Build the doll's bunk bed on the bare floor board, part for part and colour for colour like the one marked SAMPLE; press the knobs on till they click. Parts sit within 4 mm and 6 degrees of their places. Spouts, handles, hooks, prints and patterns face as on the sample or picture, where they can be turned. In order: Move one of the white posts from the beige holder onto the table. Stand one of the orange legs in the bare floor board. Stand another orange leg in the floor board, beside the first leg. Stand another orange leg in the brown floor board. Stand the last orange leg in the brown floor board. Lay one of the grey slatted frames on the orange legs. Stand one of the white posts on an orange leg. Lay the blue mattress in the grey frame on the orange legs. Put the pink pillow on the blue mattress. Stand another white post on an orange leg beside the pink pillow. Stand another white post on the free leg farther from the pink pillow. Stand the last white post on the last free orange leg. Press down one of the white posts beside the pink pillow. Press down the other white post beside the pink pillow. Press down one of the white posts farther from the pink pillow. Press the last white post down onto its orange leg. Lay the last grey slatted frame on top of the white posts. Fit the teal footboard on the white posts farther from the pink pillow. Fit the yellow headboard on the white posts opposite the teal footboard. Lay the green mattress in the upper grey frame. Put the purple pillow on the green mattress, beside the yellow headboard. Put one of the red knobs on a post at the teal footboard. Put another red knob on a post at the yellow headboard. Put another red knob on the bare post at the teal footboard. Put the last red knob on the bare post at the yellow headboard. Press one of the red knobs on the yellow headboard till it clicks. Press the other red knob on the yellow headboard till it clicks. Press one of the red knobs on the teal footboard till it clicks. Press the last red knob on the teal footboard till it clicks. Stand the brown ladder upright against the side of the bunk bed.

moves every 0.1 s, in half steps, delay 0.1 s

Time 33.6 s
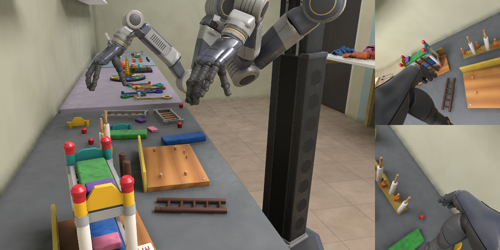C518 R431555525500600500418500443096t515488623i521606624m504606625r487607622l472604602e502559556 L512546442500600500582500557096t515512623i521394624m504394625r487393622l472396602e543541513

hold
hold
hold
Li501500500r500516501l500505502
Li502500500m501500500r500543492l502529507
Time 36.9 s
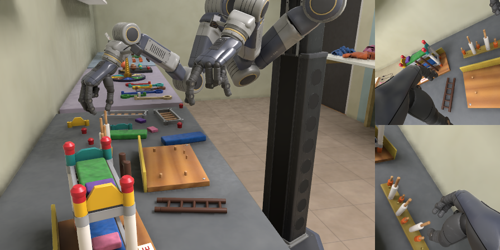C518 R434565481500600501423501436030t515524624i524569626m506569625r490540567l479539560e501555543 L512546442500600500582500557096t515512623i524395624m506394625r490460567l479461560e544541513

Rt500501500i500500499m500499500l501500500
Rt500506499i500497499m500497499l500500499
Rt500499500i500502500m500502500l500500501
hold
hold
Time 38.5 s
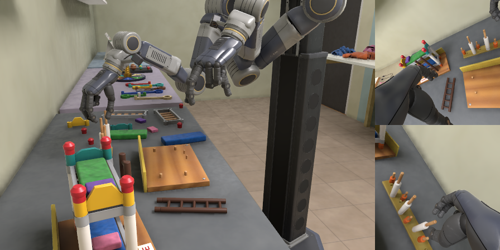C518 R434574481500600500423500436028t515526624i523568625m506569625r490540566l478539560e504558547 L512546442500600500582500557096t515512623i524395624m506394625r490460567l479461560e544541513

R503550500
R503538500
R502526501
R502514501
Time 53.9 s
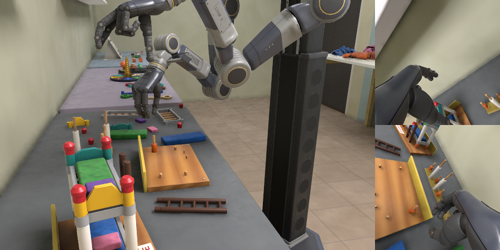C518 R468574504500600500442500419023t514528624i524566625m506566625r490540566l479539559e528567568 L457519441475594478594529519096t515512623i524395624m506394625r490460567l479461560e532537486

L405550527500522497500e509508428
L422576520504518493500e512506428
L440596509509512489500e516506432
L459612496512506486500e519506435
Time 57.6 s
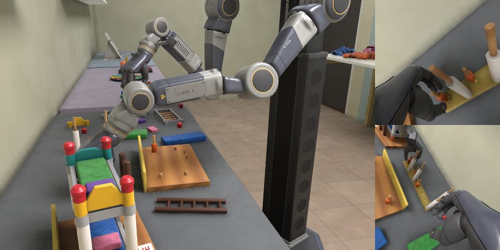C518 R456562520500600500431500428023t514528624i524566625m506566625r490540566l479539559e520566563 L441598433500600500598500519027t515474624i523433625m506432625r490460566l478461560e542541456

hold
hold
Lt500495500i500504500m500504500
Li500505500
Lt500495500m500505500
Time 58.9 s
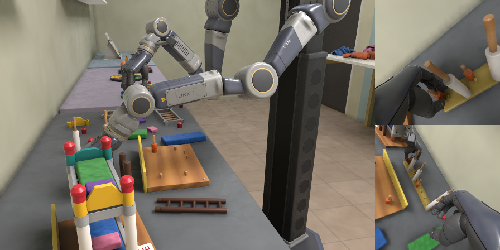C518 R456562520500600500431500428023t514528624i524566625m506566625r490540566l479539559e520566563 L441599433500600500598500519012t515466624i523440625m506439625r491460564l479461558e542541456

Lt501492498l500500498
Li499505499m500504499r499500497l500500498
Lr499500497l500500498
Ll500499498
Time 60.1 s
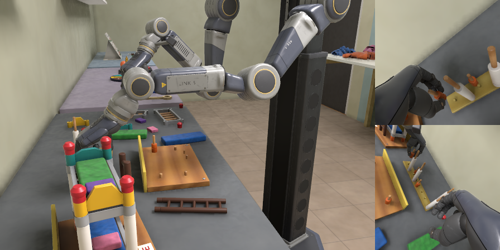C518 R456562520500600500431500428023t514528624i524566625m506566625r490540566l479539559e520566563 L442586434500600500598500519011t515466624i523440625m506440625r490459557l478459552e543541455

L531406535500504500500t501488497r500499499
L542416547500506500500t501488496i499507497r499499499
L553434561500506500500m499506498
L559450572500508500500e523524507
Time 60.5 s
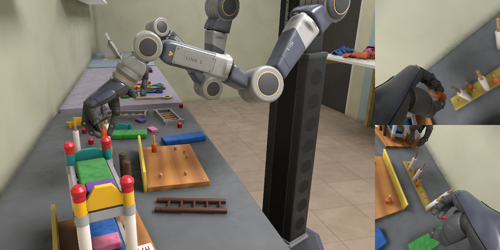C518 R456562520500600500431500428023t514528624i524566625m506566625r490540566l479539559e520566563 L448566441499600500599501516011t515465624i523440625m507440625r490458556l478458551e546543454

L564472579501508498500
L567488582501508498500
L570502584500510500500
L570510584500510500500
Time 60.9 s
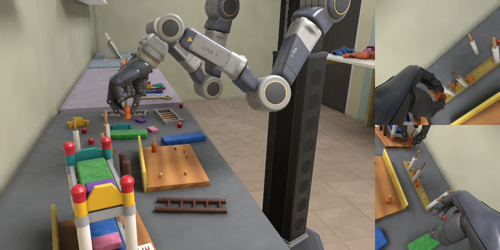C518 R456562520500600500431500428023t514528624i524566625m506566625r490540566l479539559e520566563 L463558460498600499599502510010t515465624i523441625m506440625r489457556l478458551e555552459

L569516586501508498500
L567522585501508498500
L564532579500508500500
L561542574502508501500
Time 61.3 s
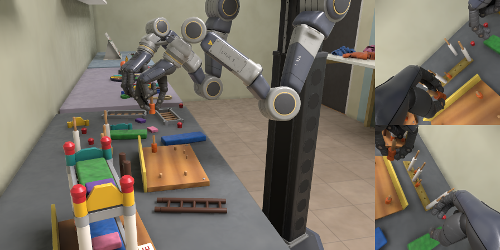C518 R456562520500600500431500428023t514528624i524566625m506566625r490540566l479539559e519566563 L477562477498600499600502504010t515465624i523441625m506440625r489457556l478458551e566560467

L551550560502508501500t501490497i499505499m500505498
L539554544500506500500t501492498i499504499m500504498
L528560532
L520564525500502500500
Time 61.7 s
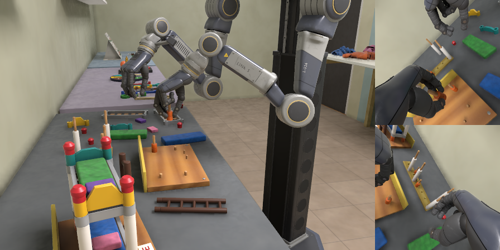C518 R456561520500600500431500428023t514528624i524566625m506566625r490540566l479539559e519566563 L487573489497600500600503499011t515466624i523440625m506440625r489457556l478458551e579565474

L514566517500502500500
L511564509
L507556504
L503542503
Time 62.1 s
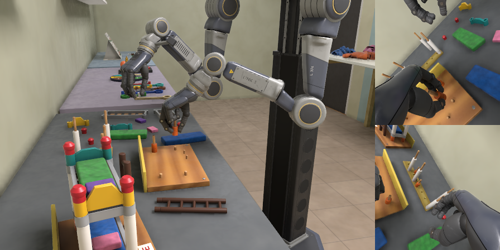C518 R456562520500600500431500428023t514528624i524566625m506566625r490540566l479539559e519566563 L489588493497600500600503498011t515466624i523440625m506440625r489457556l478458551e588567478

L500524500
L501510498
hold
L503500500
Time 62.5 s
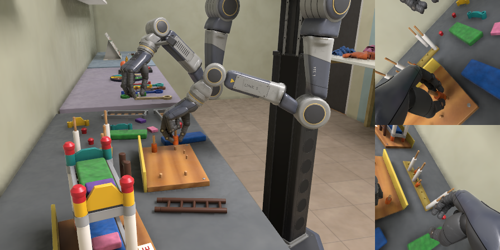C518 R456562520500600500431500428023t514528624i524566625m506566625r490540566l479539559e519566563 L489592493497600500600503498011t515466624i523440625m506440625r489457556l478458551e589567479

hold
hold
L500502503504500498500
L497504503507500498500
L499506502
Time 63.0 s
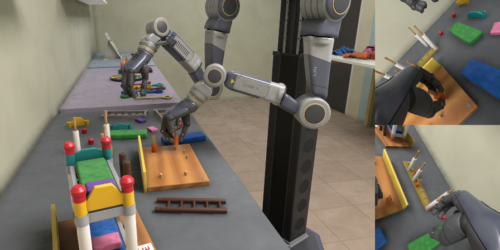C518 R456562520500600500431500428023t514528624i524566625m506566625r490540566l479539559e519566563 L489593493498600502600502498011t515466624i523440625m506440625r489457556l478458551e589567479

L503508500
L503512500
L502514501
L502516501
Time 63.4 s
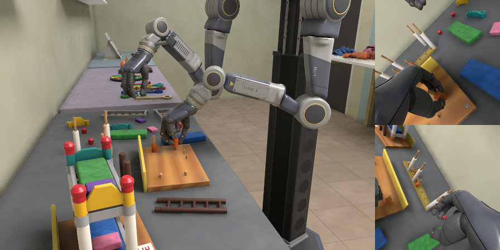C518 R456562520500600500431500428023t514528624i524566625m506566625r490540566l479539559e519566563 L489595493498600503600502498011t515466624i523440625m506440625r489457556l478458551e590567479

L502514501
L501508498
L503502500
hold
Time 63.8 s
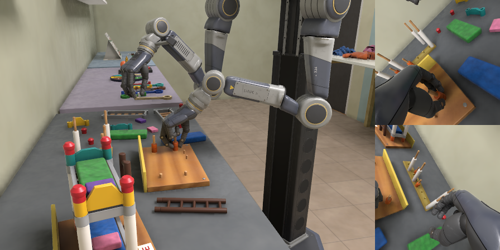C518 R456562520500600500431500428023t514528624i524566625m506566625r490540566l479539559e519566563 L489598493498600503600502498011t515466624i523440625m506440624r489457556l478458551e590567479

hold
Lt500494498i500503499m500503499
R504500501 Lt500498500i500501500m500501500
Lt500501500i500499500m500499500
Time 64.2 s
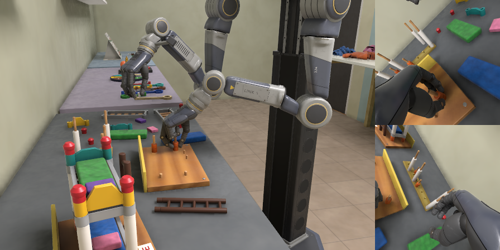C518 R456562520500600500431500428023t514528624i524566625m506566625r490540566l479539559e519566563 L489598493498600503600502498011t515466624i524440625m506440625r489457556l478458551e590567479

Lt500502500i500498500m500498500
R502498501 Lt500503500i500496500m500497500
L502498501t500504500i500496500m500496500
L500484500
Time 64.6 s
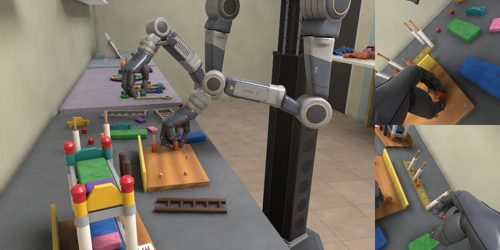C518 R457562520500600500431500428023t514528624i524566625m506566625r490540566l479539559e520566563 L489598493498600503600502498017t515468624i524437625m506437625r489457556l478458551e590567479

L500464500t500503500i500498500r500501502l500501501
L498438499m500499500r500502506l501502505
L494418495t500504500i500497500m500497500r500501504l500502504
L478412486i500497500r500499505l501502506
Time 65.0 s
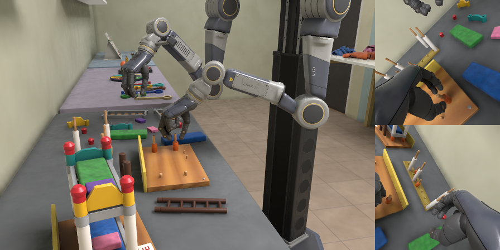C518 R457562520500600500431500428023t514528624i524566625m506566625r490540566l479539559e520566563 L488586493498600503600502498023t515472624i524434625m506434625r490459560l478460554e585567477

L460416476r500501505
L441432465500502497500l501501504
L429452457r500501503
L421470450498500499500r500500502e423462457
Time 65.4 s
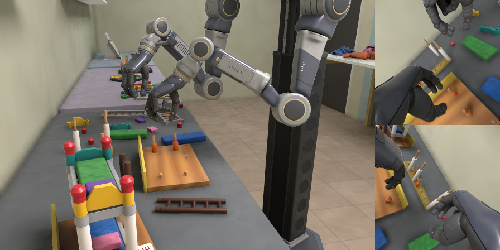C518 R456562520500600500431500428023t514528624i524566625m506566625r490540566l479539559e520566563 L478572487499600503600501498028t515475624i524432625m506432625r490460565l479461559e571563470

L417478449
L417482446
L417482449499500502500
L417482449496500502500
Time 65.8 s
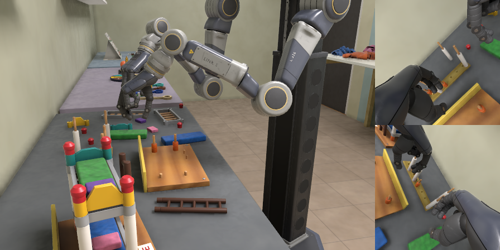C518 R456562520500600500431500428023t514528624i524566625m506566625r490540566l479539559e520566563 L457567474500600502600500498028t515475624i524432625m506432625r490460566l479461559e552551461

L420484452
L433486458
L451492468
L473504482
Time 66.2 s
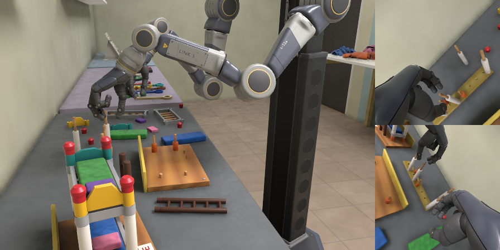C518 R456562520500600500431500428023t514528624i524566625m506566625r490540566l479539559e520566563 L442564465500600501600500498028t515475624i524432625m506432625r490460566l479461559e541541459

L491514492
L498512499
hold
hold
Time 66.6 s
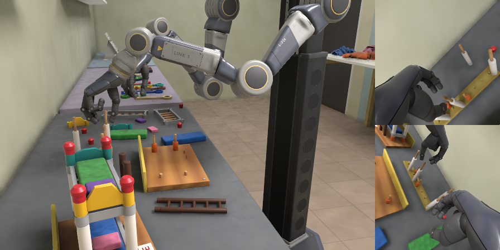C518 R457562520500600500431500428023t514528624i524566625m506566625r490540566l479539559e520566563 L440567464500600500600500498028t515475624i524432625m506432625r490460566l479461559e540540459

hold
L503514500498500499500
L503530500
L504548501
L504558501
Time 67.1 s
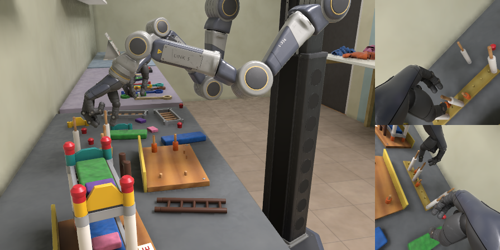C518 R456562520500600500431500428023t514528624i524566625m506566625r490540566l479539559e520566563 L441571464500600500600500498028t515475624i524432625m506432625r490460566l479461559e541542460

L504558501
L503548500
L502536501
L502526501
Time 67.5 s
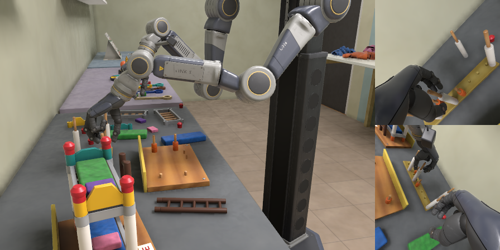C518 R456562520500600500431500428023t514528624i524566625m506566625r490540566l479539559e520566563 L441583464501600500600499498028t515475624i524432625m506432625r490460566l479461559e543545461

L503512500
hold
L503498500
Lt500496500i500504500m500503500
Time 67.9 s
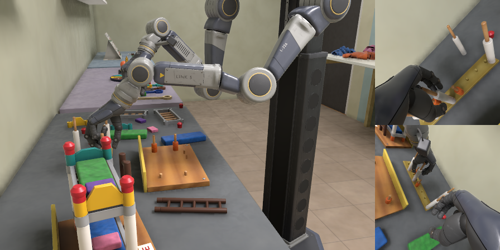C518 R456562520500600500431500428023t514528624i524566625m506566625r490540566l479539559e520566563 L441586464500600500600500498028t515475624i524432625m506432625r490460566l479461559e544545461

Lt500489500i500511500m501511500
Lt501495500i500502500m500501500
Lt500498500i500502500m500501500
Lt500496500i500504500m500504500
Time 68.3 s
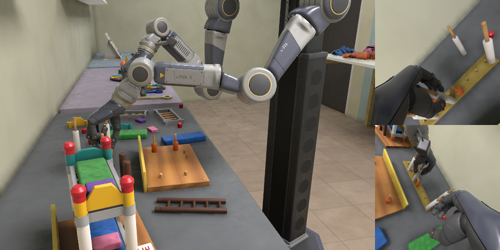C518 R456562520500600500431500428023t514528624i524566625m506566625r490540566l479539559e520566563 L441586464500600500600500498017t515468624i524437625m506436625r490460566l479461559e544545461

Lt500496500i500505500m500504500
Li500505500m500505500
Lt501495498i499503499m500501499
Lt501488496i499506498m500504498r500500498l500499498
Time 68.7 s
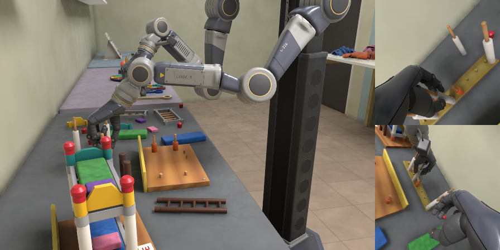C518 R456562520500600500431500428023t514528624i524566625m506566625r490540566l479539559e520566563 L441586464500600500600500498012t515467625i524440626m506440625r490460566l479461559e544545461

Lt502481493i498509496m500507496r500500497l501500497
L503496500t502481493i498510496m499508496l501499497
L503484500t502481493i498511496m499509496r500500497l501499497
L503470500r500500497
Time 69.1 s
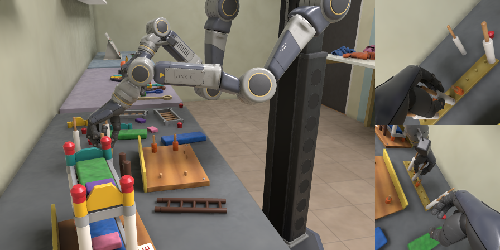C518 R456562520500600500431500428023t514528624i524566625m506566625r490540566l479539559e520566563 L441585464500600500600500498010t515465624i524441625m506440625r490460563l479461557e544545461

L500450500l500500498
L502434501r500500497l500500498
L502420501
L502416501r500499497l500499498
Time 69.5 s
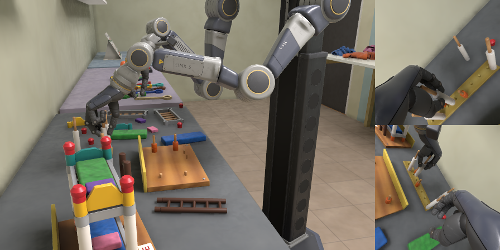C518 R456562520500600500431500428023t514528624i524566625m506566625r490540566l479539559e520566563 L441574464500600500600500498009t515465624i524441625m506440625r490460560l479460554e542543460

L502430501
L503454500
L503478500r500499498l500499498
hold
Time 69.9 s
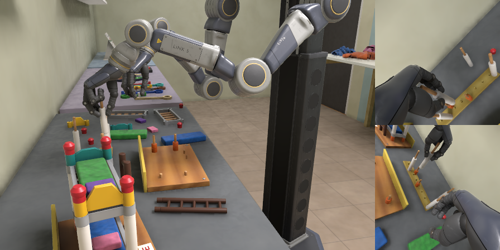C518 R456562520500600500431500428023t514528624i524566625m506566625r490540566l479539559e520566563 L441561464500600500600500498009t515465624i524441625m506440625r490459557l478459552e539538459

hold
hold
R498504487500498500500t501498500i500502500m500502500 L511488496500498500500r500499499
R492512472500494500500 L519478490500496500500
R485520450502490501500 L537468479500492500500e516506482
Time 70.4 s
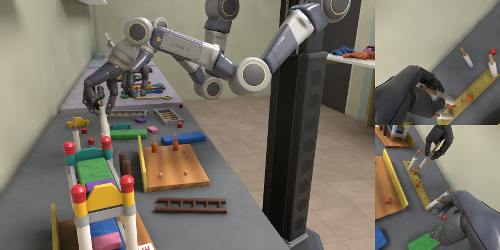C518 R456563518500600500431500427025t515527624i524567625m506567625r490540566l479539559e519566563 L442559463500600500600500499009t515465624i524441625m506440625r490458556l478458551e539539458

R477528432502488501500 L556462469500490500500
R472534420500486500500 L570456462500488500500
R470538413500484500500 L575452459500488500500
R468538412499482502500 L578448456500488500500
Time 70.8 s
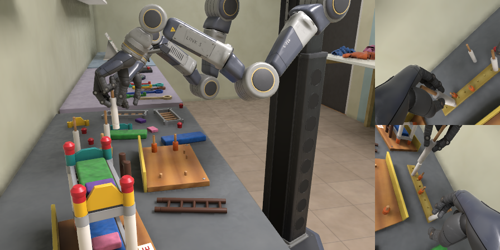C518 R451568505500600501438501422027t515526624i524568625m506568625r490540566l479539559e515565560 L452552458500600500600500505009t515465624i524441625m506440625r490457556l478458550e544542455

R468538412499482502500 L578448456500486497500
R468538412499484502500 L578450456500486497500
R470536413499484502500 L576450458501486498500
R475532425499486502500 L579448457501486498500
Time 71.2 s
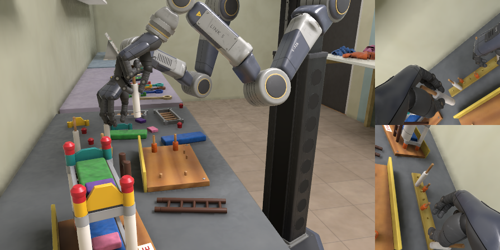C518 R443578484500600501450501414027t515526624i524568625m506568625r490540566l479539559e505559551 L470540447500600500599500517009t515465624i524441625m506440625r490457556l478458550e550544449

R479526442499490502500 L578448459498488499500
R488522465499494502500 L574452461498488499500
R495520485 L565456464501488498500
R500514497 L549466474501492498500
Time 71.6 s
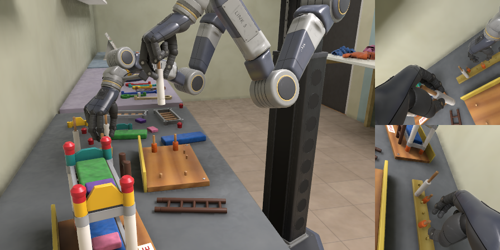C518 R439584473500600501456501410027t515526624i524568625m506568625r490540566l479539559e501557547 L486530438500600500596500526009t515465624i524441625m506440625r490457556l478458550e553543444

L532478485498496499500
L517488493498498499500
hold
hold
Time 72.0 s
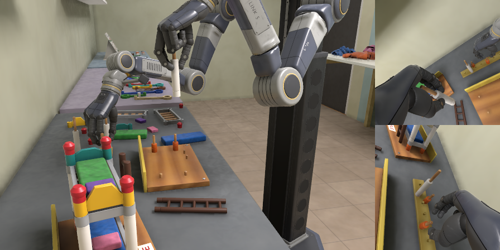C518 R439585472500600501456501410027t515526624i524568625m506568625r490540566l479539559e501557547 L492526435500600500596500529009t515465624i524441625m506440625r490457556l478458550e553541443

hold
R502516501
R501534498497498500500
R503546500
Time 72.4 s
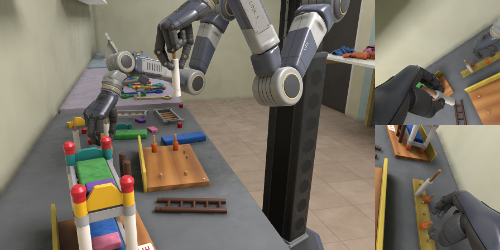C518 R439588472500600501456501410027t515526624i524568625m506568625r490540566l479539559e502557548 L492526435501600500596500529009t515465624i524441625m506440625r490457556l478458550e553541443

R502550501
R502542501
R502530501
R502514501
